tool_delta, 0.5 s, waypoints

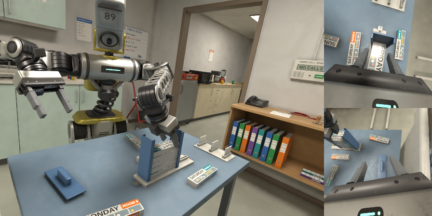R -279 164 487, 62 72 -31, -45 0 -89, 66. L 62 267 608, 41 82 40, 70 0 -72, 54. Base. Camera 1232, 3 24 97, 99 -13 0

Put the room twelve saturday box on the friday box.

R500500500 L550508438490499516500 B500500500
